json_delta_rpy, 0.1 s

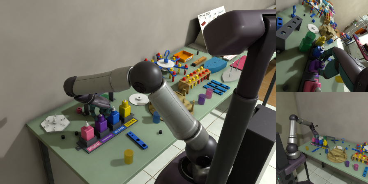R 533 68 110, 0 -1 -100, -24 -97 1, 27, tips 11 25 124, 26 65 126, 5 68 125, -10 43 56, -22 42 51. Base. Camera -188 667 880, 53 -63 -56, -74 -67 5

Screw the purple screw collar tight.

{"arm": {"position": {"x": 2.2, "y": -9.4, "z": 12.5}, "rotation": {"roll": 0.4, "pitch": -0.1, "yaw": 2.2}, "grip": 0.48, "thumb": {"thumb_x": 0.6, "thumb_y": 0.9, "thumb_z": 0.0}, "index": {"index_x": -1.1, "index_y": -0.6, "index_z": 0.0}, "ring": {"ring_x": 0.0, "ring_y": 1.0, "ring_z": 0.0}, "little": {"little_x": 0.0, "little_y": 1.0, "little_z": 0.0}}}
